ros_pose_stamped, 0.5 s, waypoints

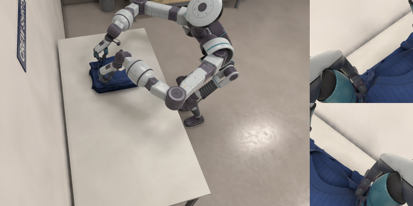R 856 -137 113, 2 0 -100, 99 11 2, 0, tips 22 54 151, 30 72 154, 6 66 152. L 853 73 111, 1 0 -100, -100 6 -1, 0, tips 22 -55 150, 29 -73 155, 6 -67 152. Base. Camera 935 1270 1509, -21 -54 -82, -96 28 6
right_pose: {position: {x: 0.8556, y: -0.1371, z: 0.1128}, orientation: {x: 0.668, y: 0.744, z: 0.005, w: 0.005}}
right_gripper: {position: 0.0000}
right_thumb: {thumb_x: 0.0217, thumb_y: 0.0540, thumb_z: 0.1505}
right_index: {index_x: 0.0298, index_y: 0.0720, index_z: 0.1543}
right_middle: {middle_x: 0.0056, middle_y: 0.0657, middle_z: 0.1520}
left_pose: {position: {x: 0.8529, y: 0.0733, z: 0.1110}, orientation: {x: -0.686, y: 0.728, z: -0.006, w: 0.003}}
left_gripper: {position: 0.0000}
left_thumb: {thumb_x: 0.0220, thumb_y: -0.0548, thumb_z: 0.1504}
left_index: {index_x: 0.0293, index_y: -0.0726, index_z: 0.1546}
left_middle: {middle_x: 0.0062, middle_y: -0.0666, middle_z: 0.1523}
base: {forward: 0.0000, left: 0.0000, turn_left: 0.000}

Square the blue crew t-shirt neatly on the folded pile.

right_pose: {position: {x: 0.8619, y: -0.1368, z: 0.1128}, orientation: {x: 0.668, y: 0.744, z: 0.006, w: 0.005}}
right_thumb: {thumb_x: 0.0237, thumb_y: 0.0677, thumb_z: 0.1452}
right_index: {index_x: 0.0291, index_y: 0.0566, index_z: 0.1484}
right_middle: {middle_x: 0.0058, middle_y: 0.0637, middle_z: 0.1511}
left_pose: {position: {x: 0.8593, y: 0.0735, z: 0.1110}, orientation: {x: -0.686, y: 0.728, z: -0.002, w: 0.000}}
left_thumb: {thumb_x: 0.0240, thumb_y: -0.0697, thumb_z: 0.1435}
left_index: {index_x: 0.0288, index_y: -0.0560, index_z: 0.1480}
left_middle: {middle_x: 0.0065, middle_y: -0.0629, middle_z: 0.1503}
base: {forward: 0.0002, left: -0.0002, turn_left: 0.000}
